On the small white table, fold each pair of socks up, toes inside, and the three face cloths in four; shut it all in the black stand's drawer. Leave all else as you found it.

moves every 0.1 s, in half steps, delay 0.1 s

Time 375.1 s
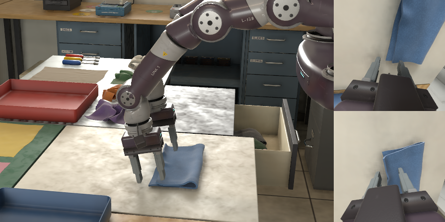C520 R501657601521598497597479488050e536550609 L493657554521598497597479488050e528551545

R502480501500500506500 L504482501501500504500
R504478501501500504503 L502476501500500506500
R502474501503500505500 L504476499
R504474501503500505500 L504474499501500504500
R504472499500500506500 L504472499500500506500
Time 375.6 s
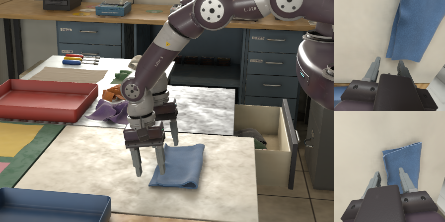C520 R501652601516599498598484488053e536543608 L493653554516599498598484488050e528544545

R507472498500500506500 L506470500500500506500
R509468498500500506500 L508468500500500506500
R508468500500500506500 L508468500500500506500
R506478502 L506480500
L504492499
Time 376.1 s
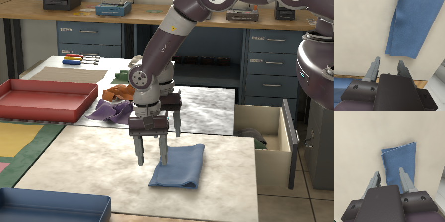C520 R502645601510599498599490488053e538533608 L494645554510599498599490488050e531534545

hold
hold
R504492487500486500500 L505486483501498502500
R507488475499472502500 L506472464
R509486469501466504500 L509466455501498502500
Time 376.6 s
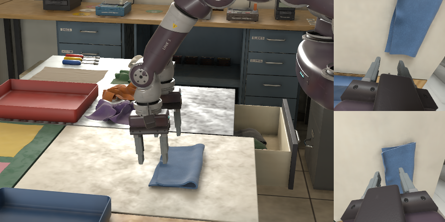C520 R502644599510599499599490495053e539532607 L494643552509600499599491489050e531532544

R509490469499468502500 L509468455499496502500
R509492469499468502500 L510470453499496502500
R507492471499466502503 L509470455499496502500
R508494471499466502500 L511472457499494502500
R509494469499468502500 L513474456499494502500
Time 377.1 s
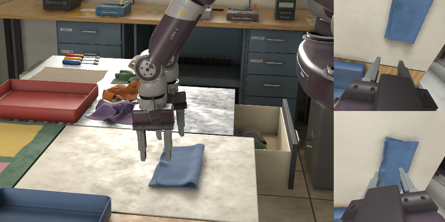C520 R504642591508600502597492525056e541529601 L496636539507600500599493492050e534523536

R509496469499468502500 L513476456499494504500
R507496471499468502500 L515476456499494504500
R507498471498466499500 L517478455499492502500
R507498471498466499500 L519480451499490502500
R507500469500468500500 L522480448499488502500
